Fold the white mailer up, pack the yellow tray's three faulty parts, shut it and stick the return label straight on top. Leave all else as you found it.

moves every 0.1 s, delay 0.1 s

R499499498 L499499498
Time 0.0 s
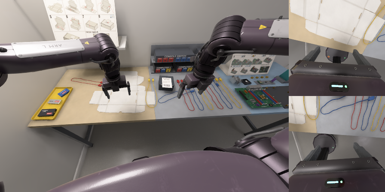C552 R558598329500600500597500522110e610512278 L462613339500600500597500523110e413526286

R499496498 L499497498
R500489499e498490502 L499490499e502492501
R500481499e498481502 L499481499e502483501
R499476498e498477502 L500475498e502479501
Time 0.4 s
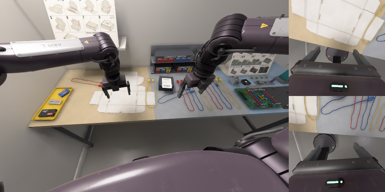C552 R558598329500600500597501522110e610513277 L462612339500600500597500523110e413527285

R499476497e497477502 L500476497e502480501
R499477498e497478502 L499478498e502480501
R499480499e498479503 L499481499e502481501
R499486499e498481505 L499487499e502484503
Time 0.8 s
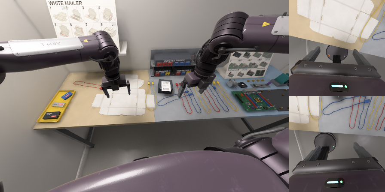C552 R558597329500600500597500522110e610512277 L462611339500600500597500523110e413526285

L499494499
hold
hold
hold
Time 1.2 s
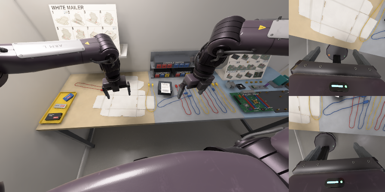C552 R558599329500600500597501522110e610512278 L462613339500600500597500523110e413526286

L499499498
hold
R501499499
R503500500501500500500
R506500501501500501500
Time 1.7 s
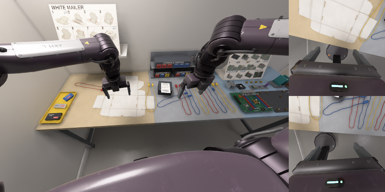C552 R558598329500600500597500523110e610512278 L462613339500600500597500523110e413526286

R509501501501500502500e504502495
R512502501502500502500e505502493
R514503501502499502500e507506492
R515505502502499503500e508509492
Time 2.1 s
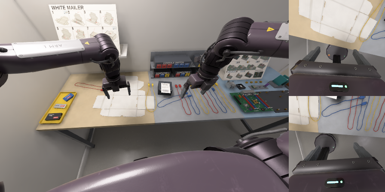C552 R563600330497600502597503523110e613514274 L462613339500600500597500523110e413526286

R516507502502498503500e509510491
R516509501502498503500e511513490
R516512500502497504500e511516490
R514515499502496505500e511518490
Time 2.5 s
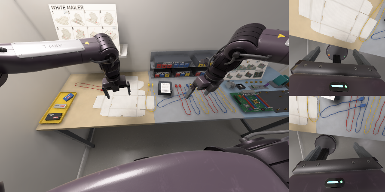C552 R570604332491600505596507526110e618520269 L462613339500600500597500523110e413526286

R511518498503495505500e511522491
R507521498503493505500e510525494
R502524497502492505500e508526498
R497526496502490505500e507529500
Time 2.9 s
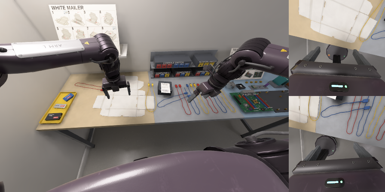C552 R574613332482598507592514535110e623530264 L462613339500600500597500523110e413526286

R492527496502488505500e507531501
R486528496502487505500e504532506
R481528496503485504500e503534509
R477527496503483504500e500533513
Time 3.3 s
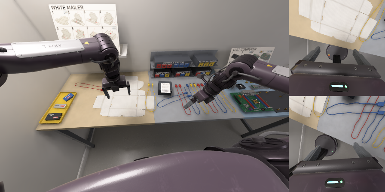C552 R570625331473596505583520552110e626541265 L462613339500600500597500523110e413526286

R473526497503482503500
R472526496503481502500e495529519
R471523496504480502500e493523520
R470520497505479501500e491518522
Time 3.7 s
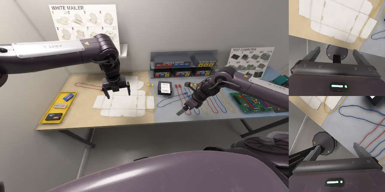C552 R558638330468595501563521575110e624555271 L462613339500600500597500523110e413526286

R472518496505479500500e489515524
R475517496504479498500e488513524
R478515496505480497500e487509524
R481513497505481497500e487504523
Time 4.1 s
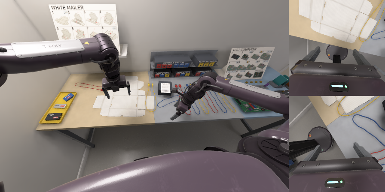C552 R546646329469595497536514592110e620561280 L462613339500600500597500523110e413526286

R484511498505482497500e487503521
R487509498505483496500e487502520
R491508499504484496500e488500518
R493506500504486496500e489498516
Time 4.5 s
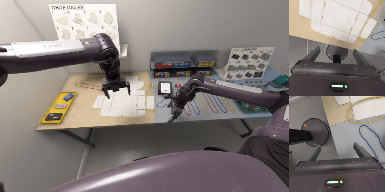C552 R540651329475597497509506599110e615562288 L462613339500600500597500523110e413526286

R495505500503488496500e490498514
R497504500503490497500e491497512
R499503500503493497500e493497509
R499501500502495498500
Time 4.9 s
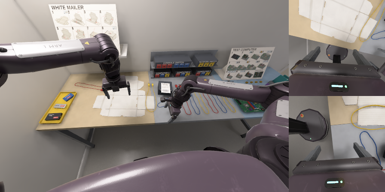C552 R539654329481598497492501600110e611560294 L462613339500600500597500523110e413526286

R499500499501497499500
hold
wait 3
R499499498
R499498498
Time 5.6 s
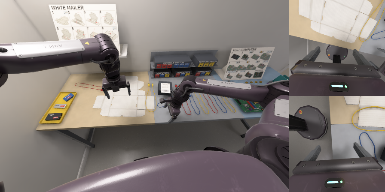C552 R539654330482598498488500599110e610560295 L462613339500600500597500523110e413526286

R499498498
hold
hold
R499500499500499499460 L502510500501512498460e503500501
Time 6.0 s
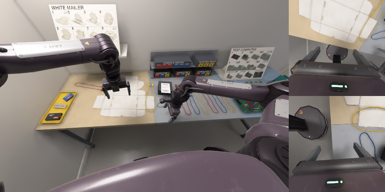C552 R539654329482598498488500599110e611560295 L462613339500600500597500523110e413526286

R499500499500499499460 L504521501501524497500
R499499499500500500460 L506530502501533496500
L508535503502539495500
R499499499500500500460 L508536503504541495500e505511506
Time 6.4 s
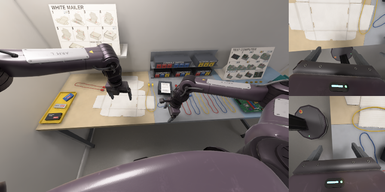C552 R538654329483599498488500599090e610560296 L465623340505600500598495483096e414528287

R500499498500500500460 L508536503505542495500
R500499498500500500460 L508536502506541495500
R499499499500500500460 L508536502506541495500
R499499499500500500465 L508536503507541496500
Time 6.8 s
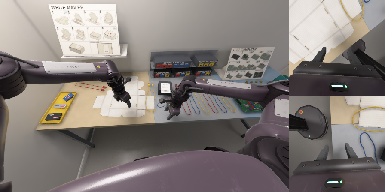C552 R538654329483598498488500599047e610560295 L469640342513599502568492427070e416533289

L507535503508539496500e506526507
L506529502507534496500e503526505
L504522501506525497500e502522503
L502511500504514498500e500514501
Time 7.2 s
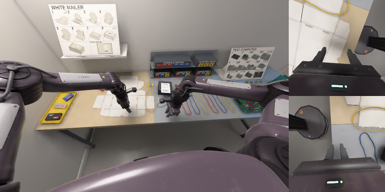C552 R538654329483598497488500599020e610560295 L472654344520598502520498402070e418543292

Re498498503
hold
R499499499 L500499499
B501501500
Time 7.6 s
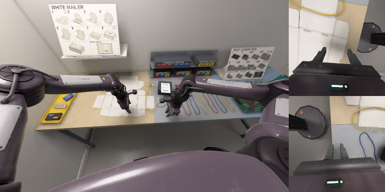C552 R538653329483598498488500599020e610559296 L472656344521598503512500401070e418545292

B505506496
B513516490
B523528484
B531537480
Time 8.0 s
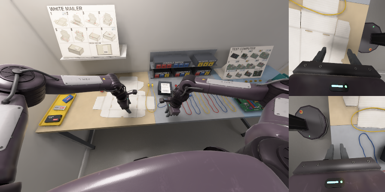C552 R537654330482598498488500599020e609560297 L471656345521598503512501401070e417546292

B536542477
B537544476
B535542477
B529536479
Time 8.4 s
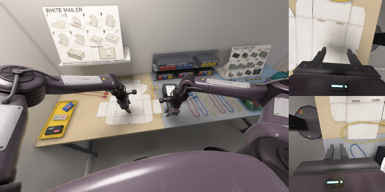C552 R539654329483599497488501599020e613560295 L472657344521598503512500401070e421546290

B522526484
B513515491
hold
hold
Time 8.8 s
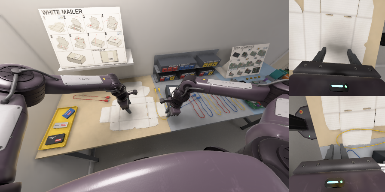C552 R539653329483599497488500599020e612559294 L473656343521598503512500401070e420545291

hold
hold
hold
hold
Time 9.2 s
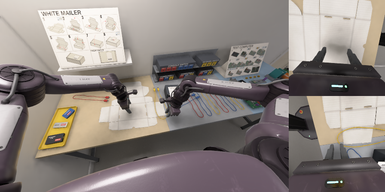C552 R538654330483598498488500599020e610560296 L472656344521598503512500401070e417546293

hold
hold
hold
R498510498 L500510498
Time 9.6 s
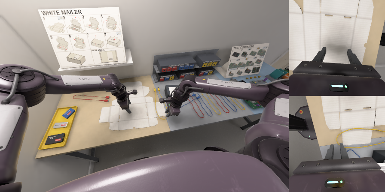C552 R539654329483598497488500599020e610560295 L473656344521598503512500401070e418546292

R495522498 L499522499
R494527499 L498526499e504526501
R494526499 L498523500
R496521499 L499519499
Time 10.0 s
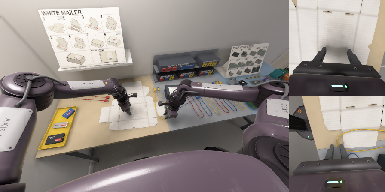C552 R537663329483598497488501599020e608563297 L472665344521598503512500401070e419552293

R499516498 L500515498
R500512498 L500511498
R499510499 L499508498
R499506499 L499506499
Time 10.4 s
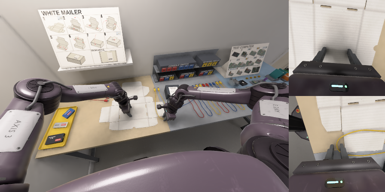C552 R536670329483598498488500599020e606566299 L472671344521598503512500401070e420558293

hold
hold
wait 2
R499499501
hold
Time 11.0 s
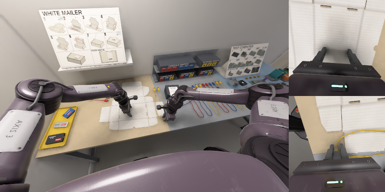C552 R536672330483598498488500599020e605567300 L472671345521598503512500401070e421558294

R499500501
hold
hold
hold
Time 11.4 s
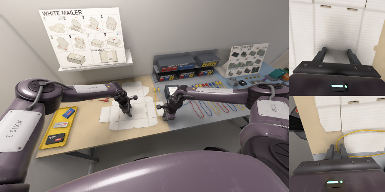C552 R536672330483598498488500599020e605567300 L472671345521598503512500401070e421558294

R499499499500500500497
hold
R500499500
hold
R499499500500500500497
hold
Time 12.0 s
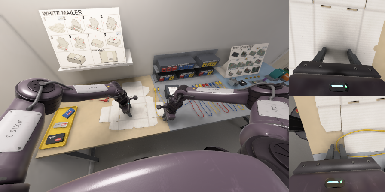C552 R536671330483598498488500599013e605567300 L472671345521598503512500401070e421558294

R499500500501500500497
hold
R500500499500500500497
hold
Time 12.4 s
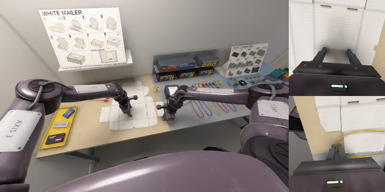C552 R536672330483598498488499599005e605567300 L472671345521598503512500401070e421558294

R499499499500500500497
hold
hold
R500500500
R500495501
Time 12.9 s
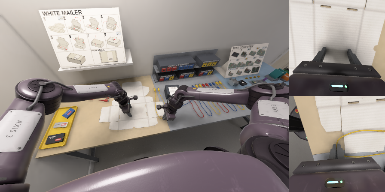C552 R536671330482598498488500599003e605567300 L472671345521598503512500401070e421558294

R501486502500500500507
R502479503 L498505494
R504477503 L497505484
R503481502 L496506474
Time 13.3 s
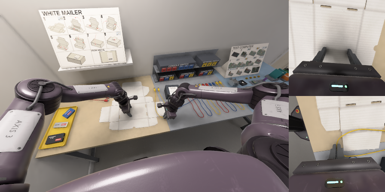C552 R537666331482598498488499599003e607565299 L472671345521598503512500401070e420558294

R501490499 L494506466
L493506463
L494506464e486498494
R500503499 L494506466
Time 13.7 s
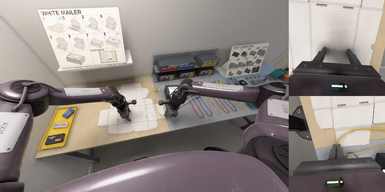C552 R538661331482598498488500599003e608563297 L471671333521598503512500401070e412556290

R502511498 L494506465
R502515498 L494506467
R502516497e495503504 L494506467e484510491
R500514498 L495506475e487513491
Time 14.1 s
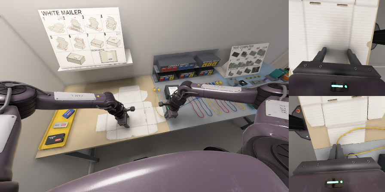C552 R539666331482598498488500599003e608565297 L469671321521598503512500401069e406555287

R500511499 L497506485
R500507498
R500503499
hold
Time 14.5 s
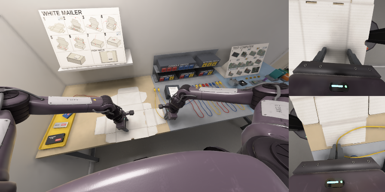C552 R539671331482598498488500599003e607566298 L468671316521598503512501401070e402557284

hold
R499492500 L499499499
R499485500 L498493505
R499488500 L497491517
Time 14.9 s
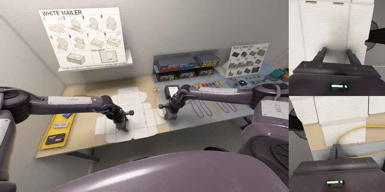C552 R539670331482598498488500599003e607565298 L468671316521598503512500401070e402557284

L495494523
L494501520
L496507515
L498509507
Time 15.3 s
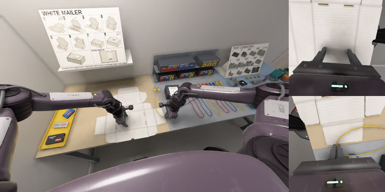C552 R539667331482598498488500599003e608564298 L466669325521598503512500401070e404556286

L499508501
L498506499
L498506498
L498506493500501501500
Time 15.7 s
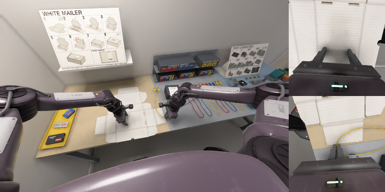C552 R539667331482598498488499599003e608564298 L466671328521598503512500401070e406558287

L498506487500502501500
L498506480500503500500
L498507477500503500500e495501497
L498507477e497501498
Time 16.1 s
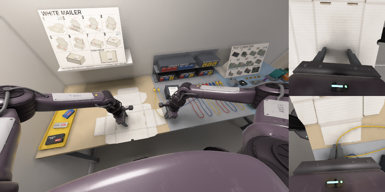C552 R539668331482598498488500599003e607564297 L466671324521598502510500400069e404557285

L499507478500502501500
R499506498 L499507484500502500500
R499512497
R500508498
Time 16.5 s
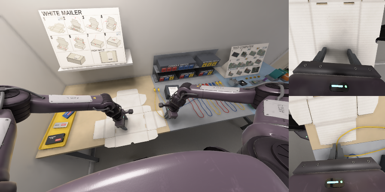C552 R539668331482598498488500599003e607565298 L466671319521598502507500400069e403556285

hold
hold
R499499499
R499499499500500500511 L498505494500500501497
L499496493
